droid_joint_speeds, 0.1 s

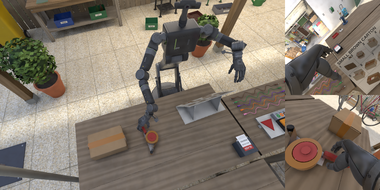R joints 50 34 -48 50 17 -67 97, 620 -463 50, 24 6 -97, 25 -97 0, 48, tips 15 18 125, 21 80 125, 4 81 125, -9 31 71, -19 32 77. L joints 51 58 -26 124 54 -86 37, 470 269 364, 24 -3 -97, -96 14 -24, 94, tips 15 7 124, 21 -101 126, 4 -101 126, -13 -102 122, -27 -99 105. Torso joints 378. Base. Camera 1059 -505 1281, -53 6 -84, 19 98 -5

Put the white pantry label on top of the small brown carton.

[0.00, 0.35, 0.10, 0.88, 0.09, -0.49, -0.20, 0.50, 0.000, 0.000, 0.000, 0.000, 0.000, 0.000, 0.000, 0.000, 0.000, 0.000, 0.000, 0.000, 0.000, 0.000, 0.000, 0.00, 0.00, 0.00, 0.00, 0.00, 0.00, 0.00, 0.02, 0.000, 0.000, 0.000, 0.000, 0.000, 0.000, 0.000, 0.000, 0.000, 0.000, 0.000, 0.000, 0.000, 0.000, 0.000, 0.000, 0.000, 0.000, 0.00]
